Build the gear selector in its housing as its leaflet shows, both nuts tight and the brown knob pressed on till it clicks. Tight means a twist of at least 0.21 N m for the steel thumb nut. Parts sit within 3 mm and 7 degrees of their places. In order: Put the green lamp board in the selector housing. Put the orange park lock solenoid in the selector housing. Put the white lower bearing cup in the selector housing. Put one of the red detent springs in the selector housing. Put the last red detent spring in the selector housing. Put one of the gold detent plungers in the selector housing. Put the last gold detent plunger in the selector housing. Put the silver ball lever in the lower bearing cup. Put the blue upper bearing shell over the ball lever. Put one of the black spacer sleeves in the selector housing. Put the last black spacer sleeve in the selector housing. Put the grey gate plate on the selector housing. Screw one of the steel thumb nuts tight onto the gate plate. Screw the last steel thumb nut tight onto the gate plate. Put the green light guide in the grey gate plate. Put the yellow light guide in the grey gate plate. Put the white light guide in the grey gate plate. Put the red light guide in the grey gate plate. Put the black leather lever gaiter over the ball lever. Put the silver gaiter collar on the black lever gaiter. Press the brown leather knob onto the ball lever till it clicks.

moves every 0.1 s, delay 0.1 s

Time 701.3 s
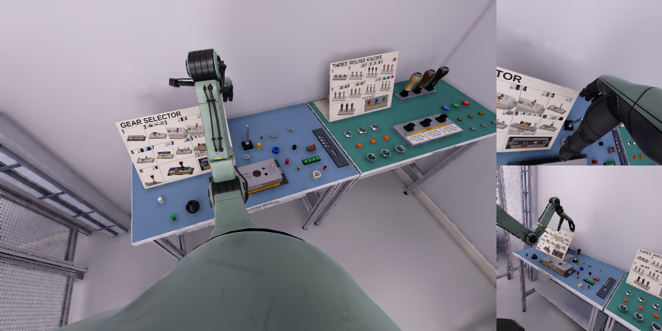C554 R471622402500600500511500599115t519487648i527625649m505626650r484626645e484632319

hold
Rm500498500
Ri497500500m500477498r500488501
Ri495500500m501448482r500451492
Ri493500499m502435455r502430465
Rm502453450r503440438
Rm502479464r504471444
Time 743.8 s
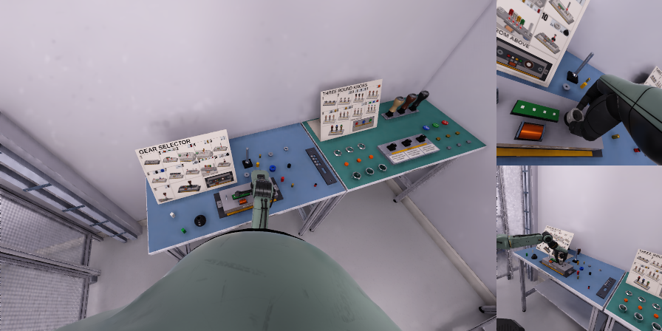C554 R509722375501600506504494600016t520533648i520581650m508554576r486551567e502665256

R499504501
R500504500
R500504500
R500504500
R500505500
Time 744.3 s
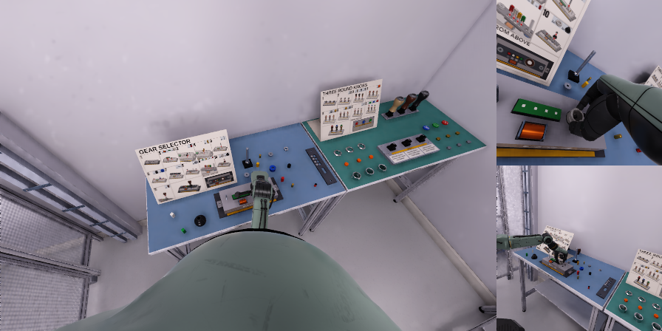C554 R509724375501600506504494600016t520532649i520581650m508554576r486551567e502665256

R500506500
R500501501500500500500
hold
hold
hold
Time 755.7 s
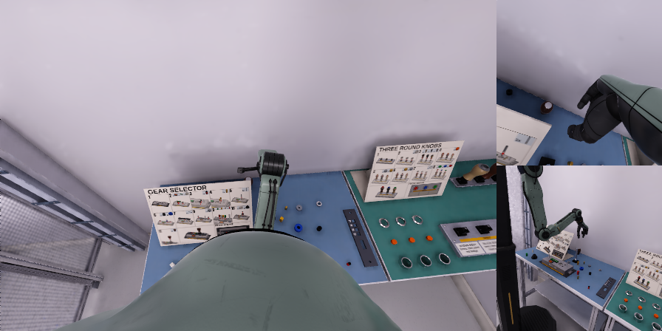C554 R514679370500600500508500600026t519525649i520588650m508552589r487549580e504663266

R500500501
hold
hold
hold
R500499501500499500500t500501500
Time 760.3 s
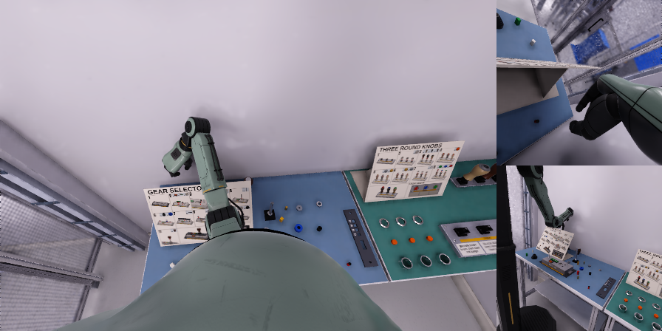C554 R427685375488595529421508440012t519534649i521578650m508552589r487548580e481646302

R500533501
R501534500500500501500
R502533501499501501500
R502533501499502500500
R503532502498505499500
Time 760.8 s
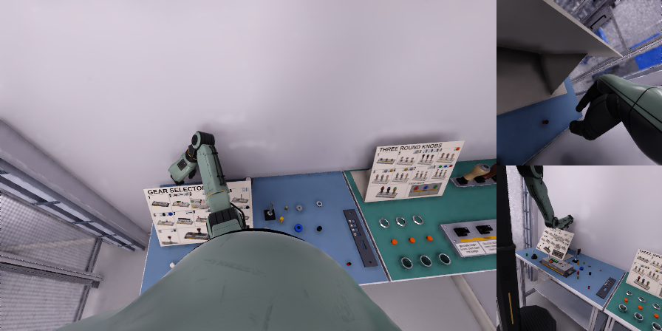C554 R427704376486595527420505441012t519534649i521578650m508552589r487548580e482647301

R503532503496509498500
R502532503495511496500
R502531502494511496500
R500526501495507497500
R499520501497503499500
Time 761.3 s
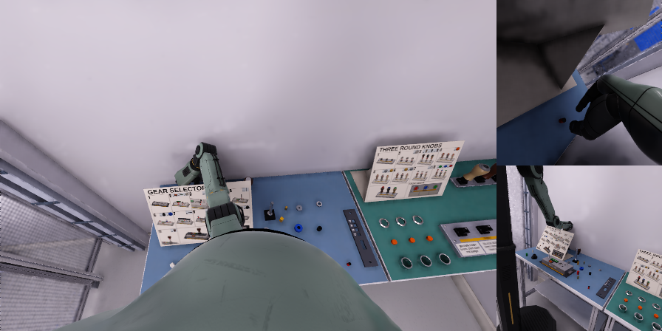C554 R428722377496598519411505454012t519534649i521578650m508552589r487548580e481645304

R499511501
R500504501
hold
R500500499
hold
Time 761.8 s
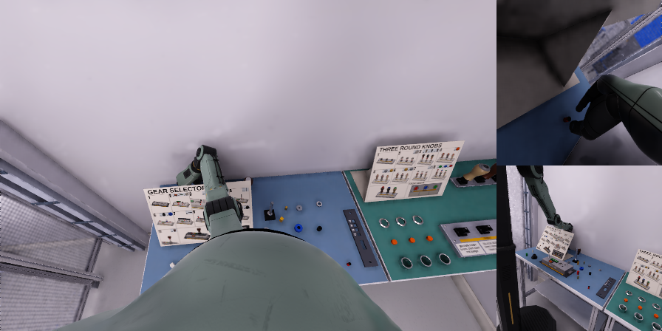C554 R428726377496598518411505455012t519534649i521578650m508552589r487548580e480642308

hold
hold
R502507501
R504514502
R503516501
R501513501
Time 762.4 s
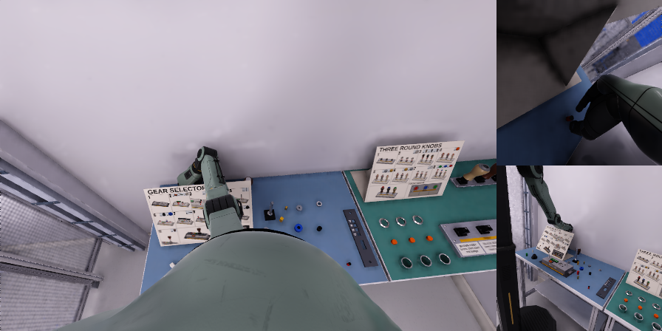C554 R429730378496598518411505455012t519534649i521578650m508552589r487548580e480641309

R500509500
hold
R500500500
hold
R500501500
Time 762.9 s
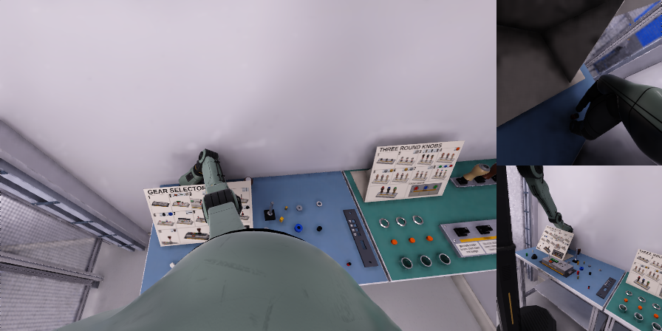C554 R429734378496598518411505455012t519534649i521578650m508552589r487548580e479638312

hold
hold
hold
Rt500503500i500496500
Rt500505500i500494500
Ri501494500
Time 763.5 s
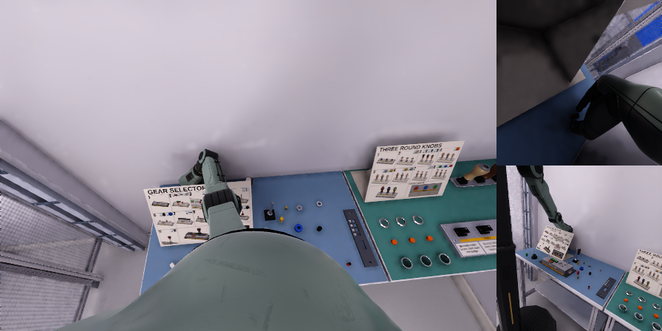C554 R429734378496598518411505455012t520534649i521578650m508552589r487548580e479638312

Rt500504500i501494500
Rt500504500i501494500
Rt500504500i501494500
Rt500504500
Rt500504499i500495498r500500499
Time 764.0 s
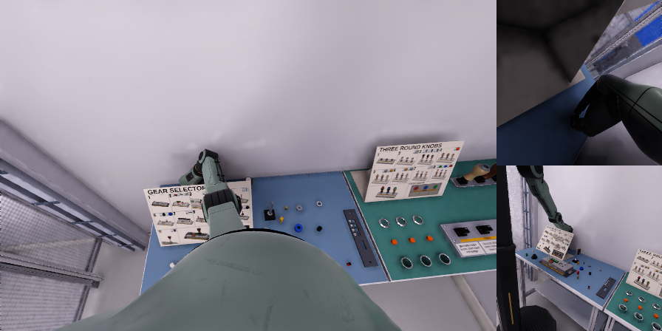C554 R429734378496598518411505455001t520540649i522569651m508552589r487548580e479638312

Rt501508497i501491496m500500497r500500497
Rt501512496i502487495m500499496r500500496
hold
Rt501512496m500500496r500500496
R499495500m500500496
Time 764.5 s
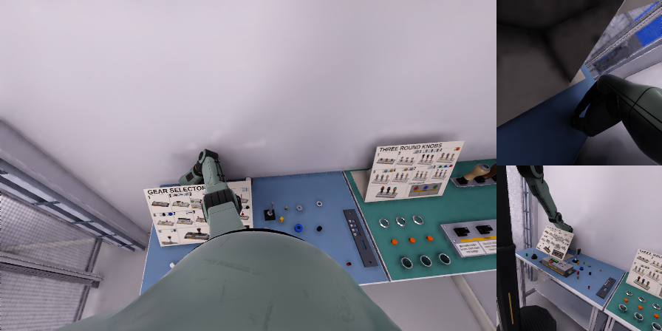C554 R429734378496598518411505455000t519542648i522567650m508552586r487548576e479638312

R497487499500500498500m500500496r500500497
R489482497502499495500i502487496m500500496r500501497
R477483494504497491500
R468486492504494491500t502511497m500500496r500501497
R466487491503491495500
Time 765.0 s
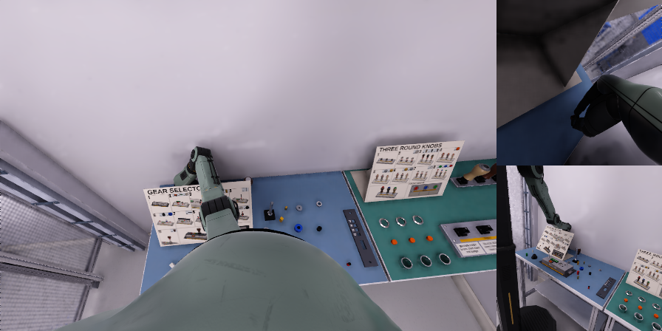C554 R424727376503598521412513454000t519542648i522568650m508552580r487549571e476641307

R467488490503489498500i502487495m500501497r500501497
R469488489502487500500
R470487488501485502500
R469487488501486502500i502488496m500501499r500501499
R468488490500489502500
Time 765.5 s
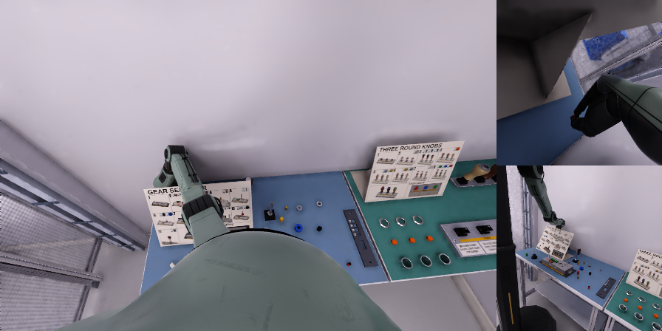C554 R406720371501596527425519436000t519542648i522567650m508553576r486550568e465637307

R467487494500493501500
R467486496500497501500
R467486496
R468485496501500501500
R469485497502501502500
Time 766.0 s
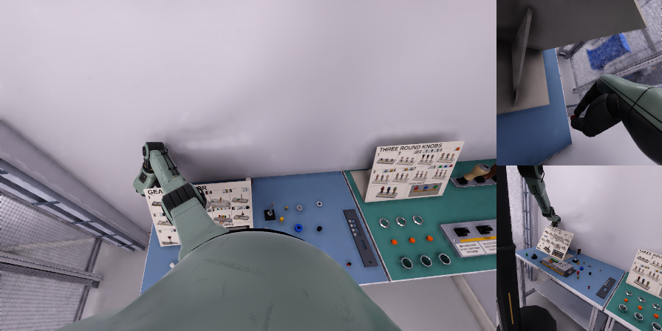C554 R387713367497596527433518428000t519542648i522567650m508554576r486551567e454627310

R476489498502501502500
R489495499
hold
R501500500
hold
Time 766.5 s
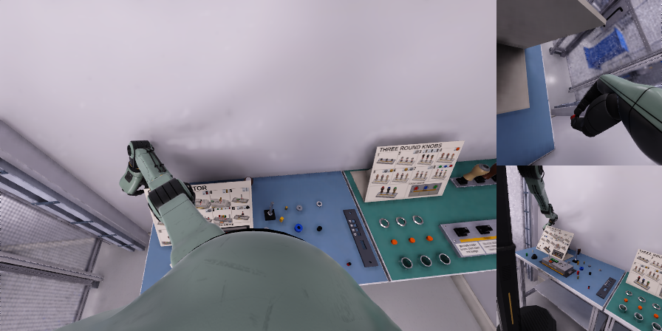C554 R377709366496595530432519429000t519542648i522567650m508554576r486551567e449623310

hold
R500486499
R499470498
R499462494
R500459490499501499500
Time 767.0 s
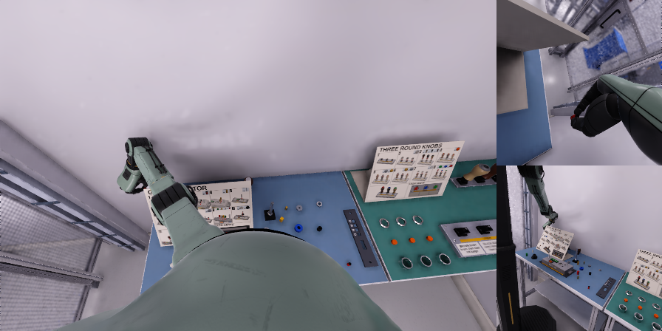C554 R377704366495595530432519429000t519542648i522567650m508554576r486551567e451627308

R500460485499503499500
R501462479498505499500
R504466474496507499500
R508471469496509499500
R513476465495511499500
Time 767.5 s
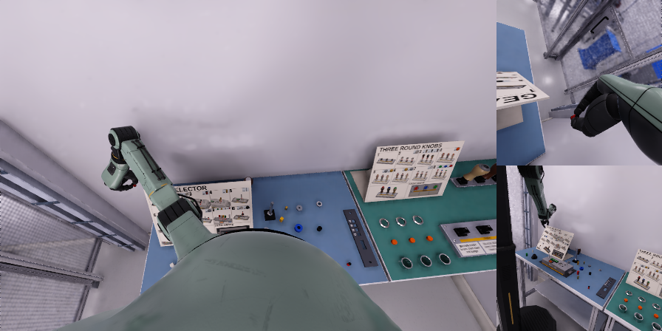C554 R378681356497596527427517434000t519542648i522567650m508554576r486551567e453635301

R518481463495512500500
R523487463494513500500
R529491462493514500500
R535494462493515500500
R541498463493515500500
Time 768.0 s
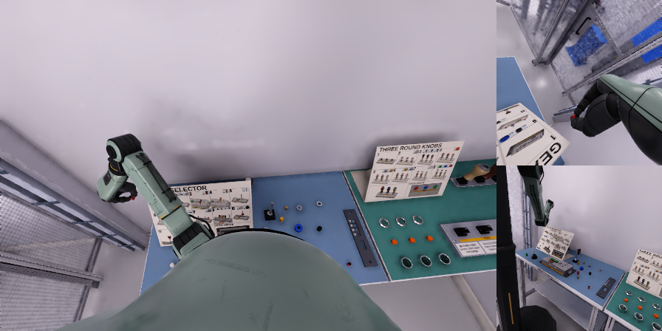C554 R389672336502598519413511451000t519542648i522567650m508554576r486551567e463649287

R546502467493515501500t503512497
R549505471493515501500
R550510476493515501500
R551515481494514502500
R549522487495513502500
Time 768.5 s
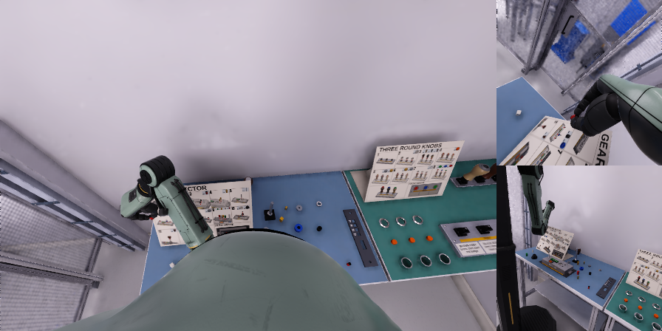C554 R411672320503600508404504474000t520542648i522567650m508554576r486551567e483661269

R544529492496511501500
R532533497497506500500
R520533500499503499500
R510529501
R504521500
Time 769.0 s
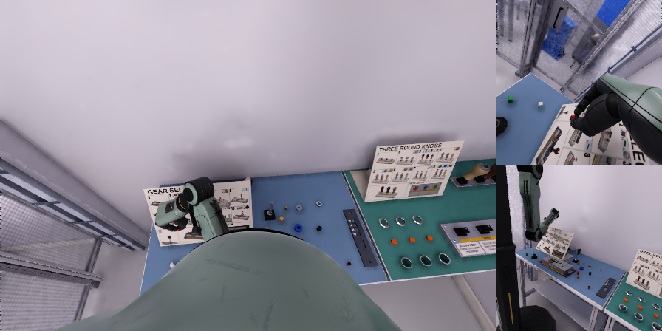C554 R433688315500600500400500493000t520542648i522567650m508554576r486551567e497665251

R501510500500500500500
hold
hold
hold
hold
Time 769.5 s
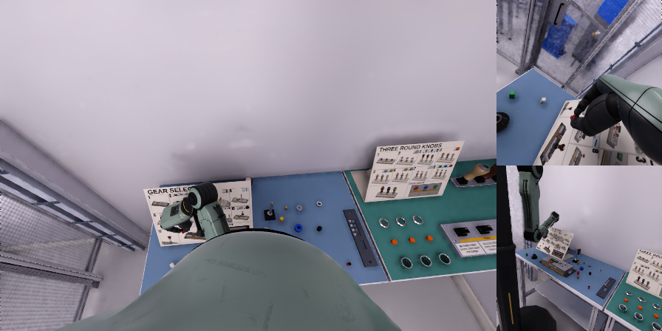C554 R435694315500600500400500493000t520542648i522567650m508554576r486551567e499665248

B500500503
B500500509
B500500515
B500500519
B500500524
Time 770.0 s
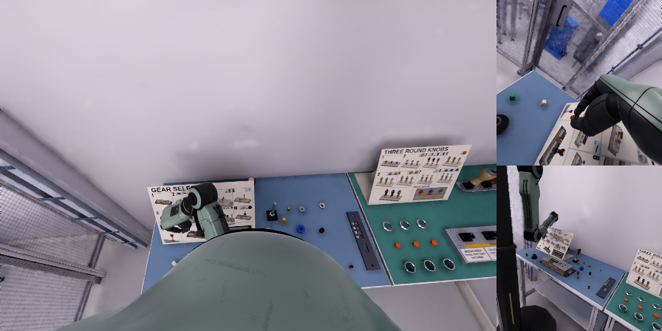C554 R435694314500600500400500493000t520542648i522567650m508554576r486551567e499665248

B500500529
B500500534
B500500539
B500500543
B500500546
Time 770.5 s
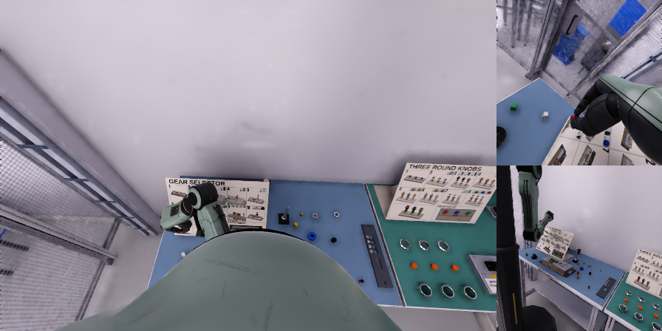C554 R435694314500600500400500493000t520542648i522567650m508554576r486551567e499665248

B500500550
B500500554
B500500557
R499500499 B500500560
B500500563
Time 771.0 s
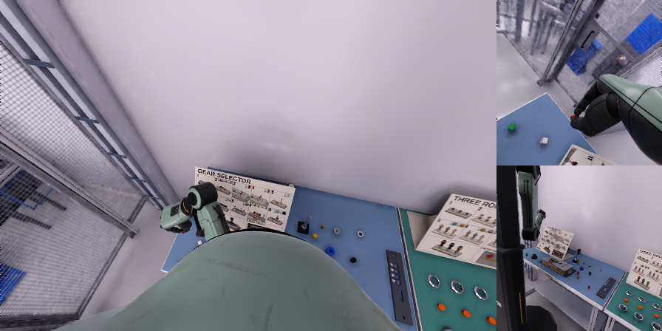C554 R435694314500600500400500493000t520542648i522567650m508554576r486551567e499665248

B500500565
B500500566
B500500568
B500500569
B500500569
